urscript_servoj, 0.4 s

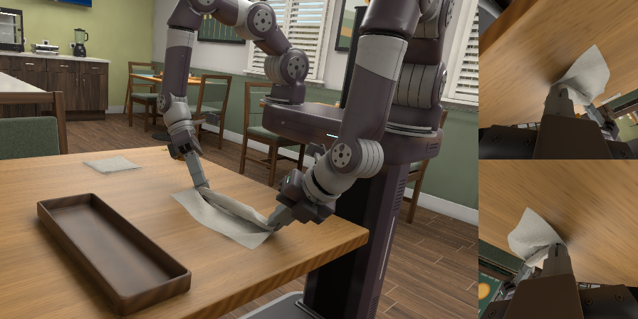R joints 17 48 16 113 68 42 -38, 375 -140 32, -1 65 -76, -71 -54 -45, 3. L joints 13 35 38 99 68 43 -33, 373 118 32, -1 -65 -76, 71 -54 45, 3. Torso joints 650. Base. Camera 898 559 332, -66 -71 -26, -75 65 10
servoj([0.2947, 0.8314, 0.2727, 1.9650, 1.1891, 0.7293, -0.6686]) # right
rq_move(247) # right
servoj([0.2287, 0.6050, 0.6713, 1.7329, 1.1854, 0.7448, -0.5839]) # left
rq_move(247) # left
set_torso([0.650])
set_base([0.000, 0.000, 0.0000])

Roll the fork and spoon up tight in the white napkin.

servoj([0.2840, 0.8798, 0.1863, 1.9772, 1.1791, 0.7347, 0.0612]) # right
rq_move(250) # right
servoj([0.2179, 0.6907, 0.5261, 1.7861, 1.1876, 0.7426, 0.1283]) # left
rq_move(250) # left
